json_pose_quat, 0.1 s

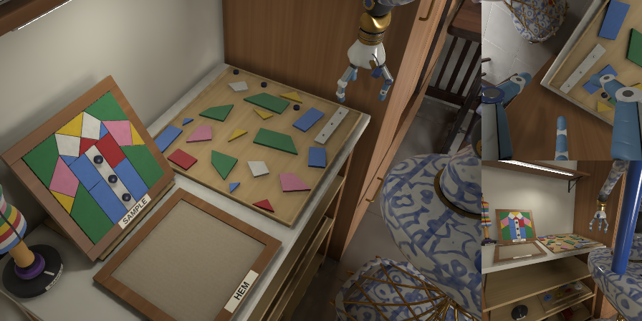R 421 -35 133, -1 -1 -100, 93 36 -1, 101, tips 0 -61 147, 49 29 147, -50 29 147. Base. Camera -60 802 845, 51 -45 -73, -66 -75 -1
{"arm": {"position": [0.421, -0.035, 0.133], "rotation": [0.002, -0.564, -0.826, 0.004], "gripper": 0.101, "thumb": [0.000, -0.061, 0.147], "index": [0.049, 0.029, 0.147], "middle": [-0.050, 0.029, 0.147]}, "base": [0.000, 0.000, 0.000]}

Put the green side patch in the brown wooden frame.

{"arm": {"position": [0.423, -0.034, 0.122], "rotation": [-0.001, -0.574, -0.819, -0.001], "gripper": 0.102, "thumb": [0.000, -0.060, 0.146], "index": [0.052, 0.030, 0.147], "middle": [-0.052, 0.030, 0.147]}}
